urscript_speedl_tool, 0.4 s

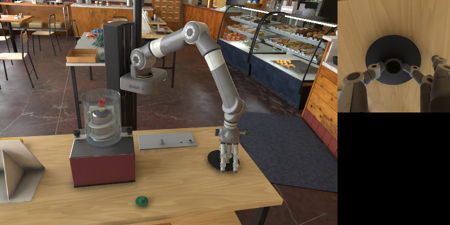R 325 746 978, 0 100 -2, 2 -2 -100, 44, tips 0 -35 175, 30 104 172, 0 32 177, -30 105 172. Base. Camera 787, 3 47 88, 100 -6 0

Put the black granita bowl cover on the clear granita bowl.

speedl(in_tool([-0.115, 0.012, -0.164, 0.01, -0.02, 0.18]), a=5)
rq_move(207)
set_thumb([0.000, -0.002, 0.003])
set_index([0.000, -0.011, 0.003])
set_middle([0.000, 0.003, 0.003])
set_ring([0.000, -0.015, 0.007])
set_base([0.000, 0.000, 0.000])
